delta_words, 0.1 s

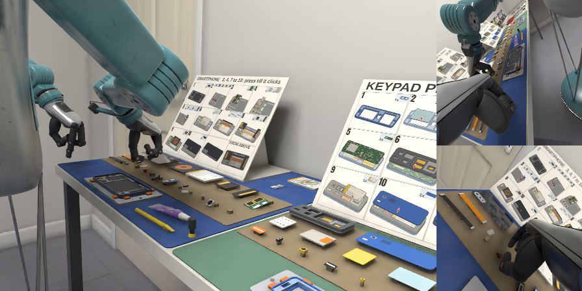R -183 225 897, 1 100 1, 64 -1 77, 5, tips 17 32 106, 18 61 108, 7 43 74. L -390 208 899, 0 100 0, -96 0 27, 0, tips 21 -44 80, 17 -48 124, 6 -44 75. Base. Camera 252, 1 19 98, 100 -4 0

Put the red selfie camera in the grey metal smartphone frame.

R down 4 cw 2 open 1t500500501i500500500m500500500 Lt500500500i500500501m501500500 B500500500
